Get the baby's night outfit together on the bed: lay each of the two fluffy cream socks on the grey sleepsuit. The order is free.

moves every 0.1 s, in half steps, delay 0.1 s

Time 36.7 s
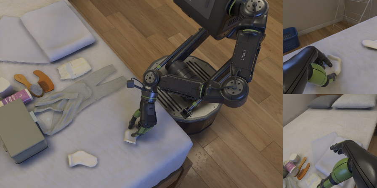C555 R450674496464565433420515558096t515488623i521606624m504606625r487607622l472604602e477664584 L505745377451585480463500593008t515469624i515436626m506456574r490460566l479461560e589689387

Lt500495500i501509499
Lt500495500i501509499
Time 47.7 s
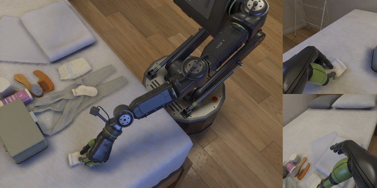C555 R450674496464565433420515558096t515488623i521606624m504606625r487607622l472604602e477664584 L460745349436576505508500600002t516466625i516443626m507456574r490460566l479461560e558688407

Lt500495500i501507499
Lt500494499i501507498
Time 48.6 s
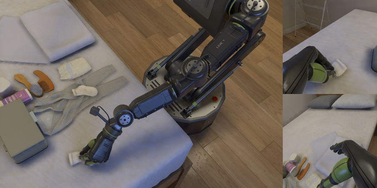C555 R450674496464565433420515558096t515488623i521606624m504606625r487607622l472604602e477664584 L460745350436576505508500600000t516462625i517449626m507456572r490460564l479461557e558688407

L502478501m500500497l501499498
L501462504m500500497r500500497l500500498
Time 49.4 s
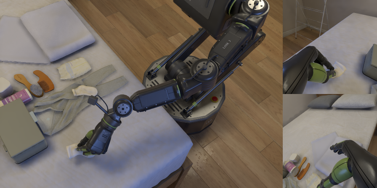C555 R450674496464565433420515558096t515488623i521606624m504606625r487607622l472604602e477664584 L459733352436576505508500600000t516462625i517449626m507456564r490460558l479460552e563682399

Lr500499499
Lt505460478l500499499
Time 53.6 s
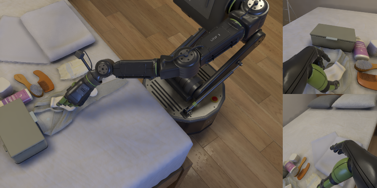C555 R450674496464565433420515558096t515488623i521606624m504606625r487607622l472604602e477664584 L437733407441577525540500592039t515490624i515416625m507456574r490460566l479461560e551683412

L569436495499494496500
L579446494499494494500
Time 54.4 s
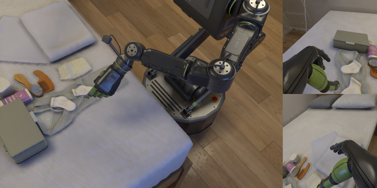C555 R450674496464565433420515558096t515488623i521606624m504606625r487607622l472604602e477664584 L467714404445581518532501595040t515491624i515416625m507456574r490460566l479461560e573672390

L520496499
L508498500500500498500
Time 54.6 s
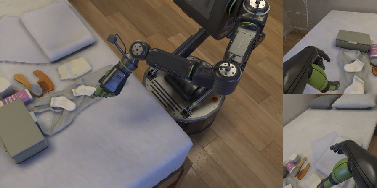C555 R450674496464565433420515558096t515488623i521606624m504606625r487607622l472604602e477664584 L471713403445581518532500595040t515491624i515416625m507456574r490460566l479461560e576671388

hold
hold
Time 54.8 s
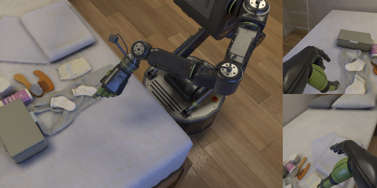C555 R450674496464565433420515558096t515488623i521606624m504606625r487607622l472604602e477664584 L472713403445582518531500595040t515491624i515416625m507456574r490460566l479461560e577671388

hold
hold
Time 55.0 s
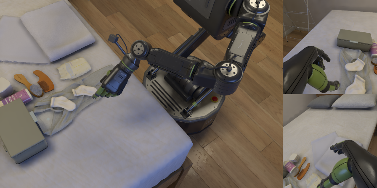C555 R450674496464565433420515558096t515488623i521606624m504606625r487607622l472604602e477664584 L472713403446582518532500595040t515491624i515416625m507456574r490460566l479461560e577671388

hold
hold
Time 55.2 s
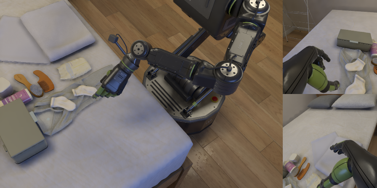C555 R450674496464565433420515558096t515488623i521606624m504606625r487607622l472604602e477664584 L472713403446582518532500595040t515491624i515416625m507456574r490460566l479461560e577671388

hold
hold
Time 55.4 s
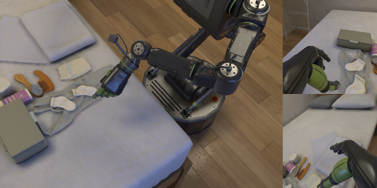C555 R450674496464565433420515558096t515488623i521606624m504606625r487607622l472604602e477664584 L472713403446582518532500595040t515491624i515416625m507456574r490460566l479461560e577671388

hold
hold
hold
hold
hold
hold
L502498500
done
